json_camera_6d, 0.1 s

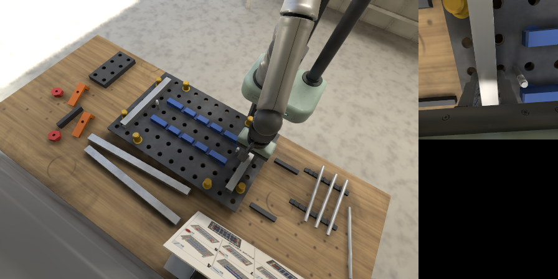R 136 61 814, -7 49 87, -84 -50 22, 25. Base. Camera 807, 7 -49 -87
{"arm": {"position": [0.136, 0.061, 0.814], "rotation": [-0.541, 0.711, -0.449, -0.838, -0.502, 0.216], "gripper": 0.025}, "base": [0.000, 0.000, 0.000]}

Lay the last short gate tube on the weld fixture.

{"arm": {"position": [0.137, 0.063, 0.817], "rotation": [-0.542, 0.714, -0.443, -0.838, -0.499, 0.221], "gripper": 0.000}, "base": [0.000, 0.000, 0.000]}
